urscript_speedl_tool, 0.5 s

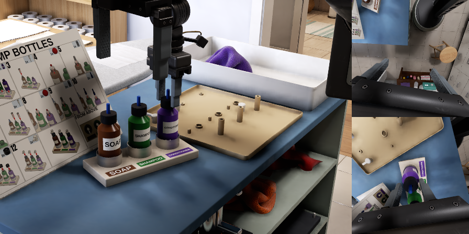R -6 503 1249, 0 100 -1, 63 0 -78, 45. L -57 245 751, 0 100 0, 71 0 -71, 110. Base. Camera 650, 1 40 91, 100 -3 0

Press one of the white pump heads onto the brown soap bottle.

speedl(in_tool([0.016, -0.031, -0.104, 0.01, 0.00, 0.14]), a=5) # right
rq_move(150) # right
speedl(in_tool([0.000, 0.000, 0.000, 0.00, 0.00, 0.00]), a=5) # left
rq_move(0) # left
set_base([0.000, 0.000, 0.000])
